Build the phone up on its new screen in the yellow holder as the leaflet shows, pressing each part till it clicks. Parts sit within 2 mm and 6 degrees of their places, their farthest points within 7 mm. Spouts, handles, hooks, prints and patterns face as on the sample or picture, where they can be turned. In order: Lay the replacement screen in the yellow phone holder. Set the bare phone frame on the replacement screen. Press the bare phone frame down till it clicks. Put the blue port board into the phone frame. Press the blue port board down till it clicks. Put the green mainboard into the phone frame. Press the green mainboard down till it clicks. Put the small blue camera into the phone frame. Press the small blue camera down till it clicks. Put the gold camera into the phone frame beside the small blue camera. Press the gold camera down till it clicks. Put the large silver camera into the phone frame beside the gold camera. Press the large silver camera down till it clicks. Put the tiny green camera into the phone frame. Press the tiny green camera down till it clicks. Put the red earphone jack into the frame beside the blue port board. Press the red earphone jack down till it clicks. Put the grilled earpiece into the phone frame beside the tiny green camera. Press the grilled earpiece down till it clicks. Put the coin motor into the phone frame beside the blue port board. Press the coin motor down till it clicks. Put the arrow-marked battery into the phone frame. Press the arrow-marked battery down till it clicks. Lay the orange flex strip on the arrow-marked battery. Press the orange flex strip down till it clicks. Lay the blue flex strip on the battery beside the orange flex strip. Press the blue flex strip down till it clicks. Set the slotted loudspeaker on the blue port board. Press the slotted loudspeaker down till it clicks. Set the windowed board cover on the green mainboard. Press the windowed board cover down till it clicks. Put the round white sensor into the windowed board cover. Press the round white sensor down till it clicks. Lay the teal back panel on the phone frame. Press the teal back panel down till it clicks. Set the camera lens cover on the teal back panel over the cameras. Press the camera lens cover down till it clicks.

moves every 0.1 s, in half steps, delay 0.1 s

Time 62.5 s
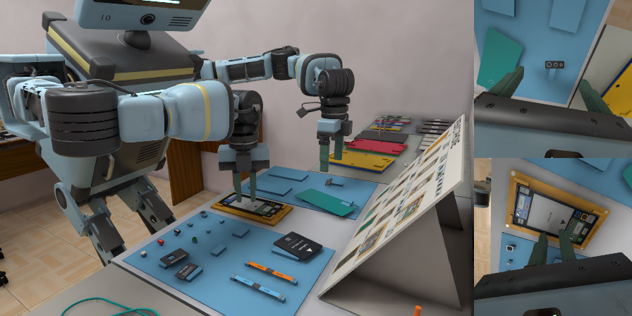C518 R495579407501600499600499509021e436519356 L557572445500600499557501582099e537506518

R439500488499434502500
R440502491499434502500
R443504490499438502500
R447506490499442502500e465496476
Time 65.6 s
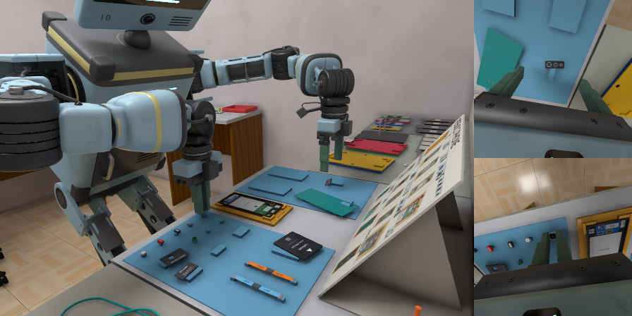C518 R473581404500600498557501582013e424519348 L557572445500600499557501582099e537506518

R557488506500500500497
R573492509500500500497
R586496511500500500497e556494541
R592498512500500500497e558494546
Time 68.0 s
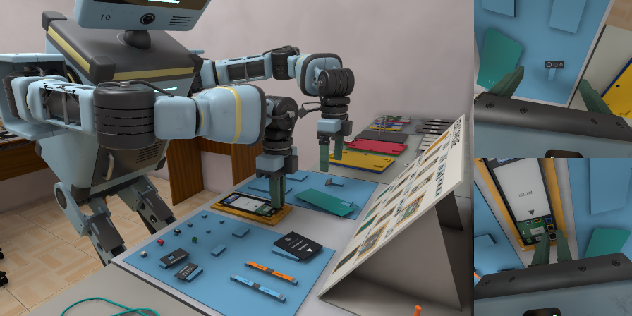C518 R517583408500600499558501582015e450521372 L557572445500600499557501582099e537506518

hold
hold
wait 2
R500496500
R500492500500500500483
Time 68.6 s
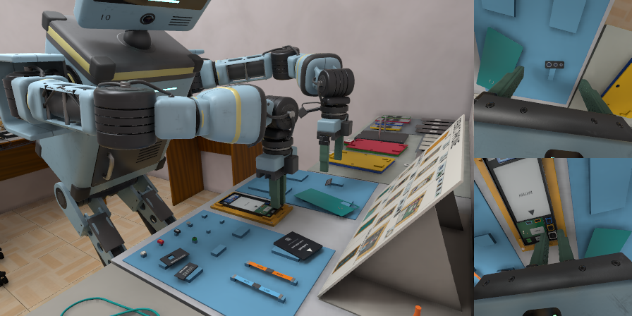C518 R517583408500600499558501582017e450521372 L557572445500600499557501582099e537506518

R496494500
R494500499
R495504497
R498508499
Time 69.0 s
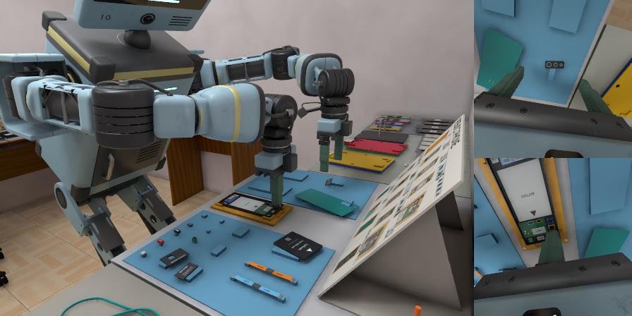C518 R516582408501600499558501582000e449521371 L557572445500600499557501582099e537506518

hold
R500504500
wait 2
R498512499
R496522500
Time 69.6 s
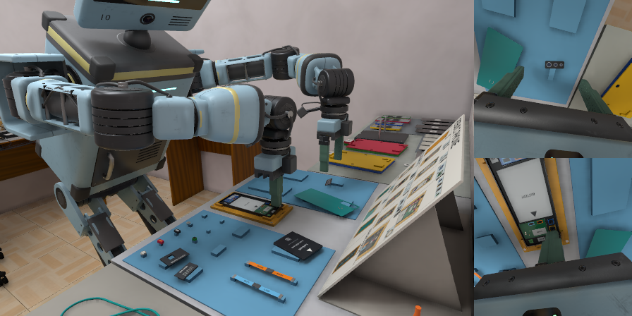C518 R516583408501600499558501582000e449521371 L557572445500600499557501582099e537506518

R494532499
R493540501
R493542501
R494540499
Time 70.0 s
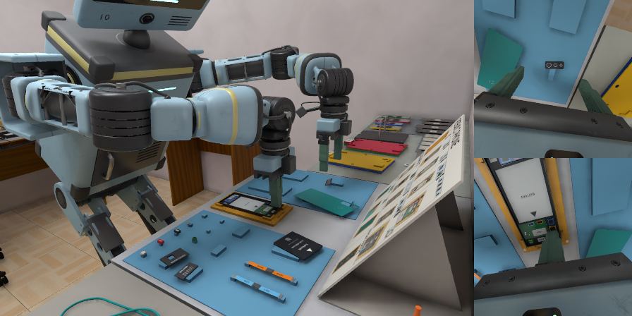C518 R516583408502600499558500581000e449521371 L557572445500600499557501582099e537506518

R496524500
R498508499e505498504
R500504500e505496504
Re500498500
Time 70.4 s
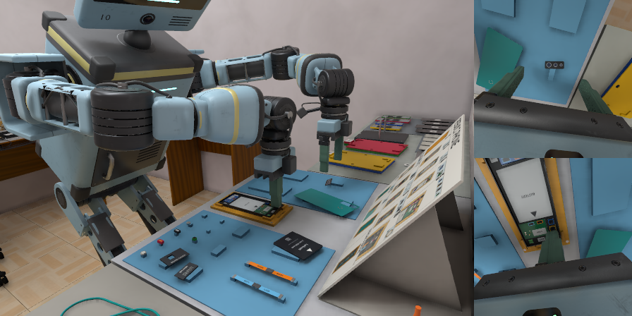C518 R516583408501600499558501582000e449521371 L558572445500600500557501582099e537506518

hold
hold
hold
R500496500
R496488498
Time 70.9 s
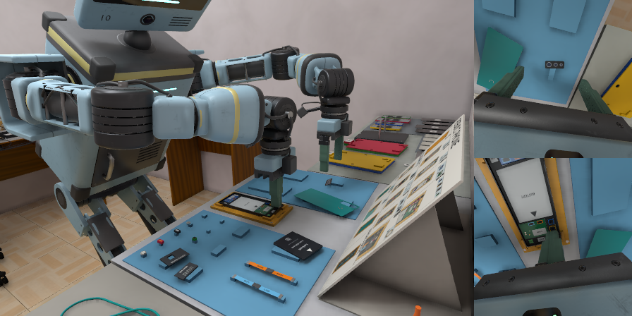C518 R516583408500600499558501582000e449520371 L557572445500600499557501582099e537506518

R485484490
R470484479500500500516
R454488466
R441490458
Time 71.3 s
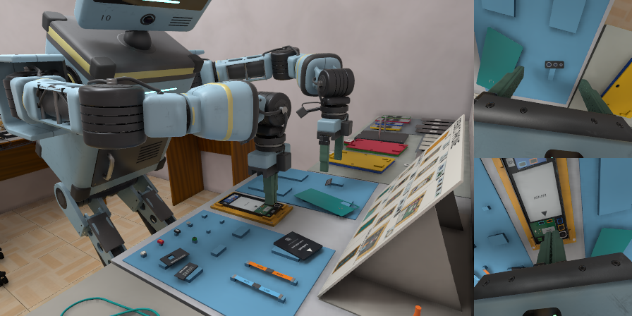C518 R511580405501600499558501582009e447519368 L558572445500600499557501582099e537506518

R431494451e440490440
R424496445e433490441
R422498446e426492442
R422498446500498500500
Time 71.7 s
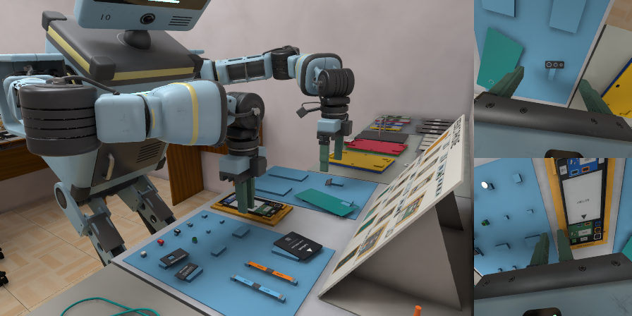C518 R494578393501600499558501582016e430517351 L558572445500600499557501582099e537506518

R423500447
R426500446
R431506451501500503500
R441510458
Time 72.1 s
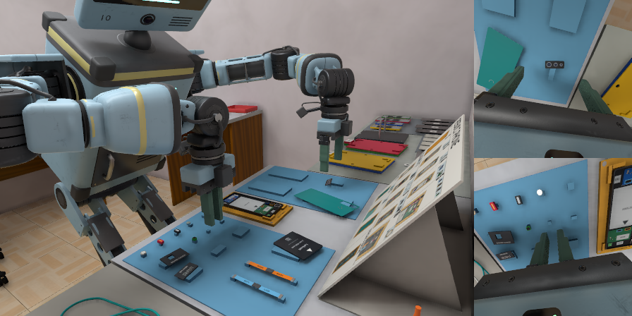C518 R477579382501600499557500582016e412517342 L557572445500600499557501582099e537506518

R460510472e458500486
R477510484e475496492
R490506493
R496504498
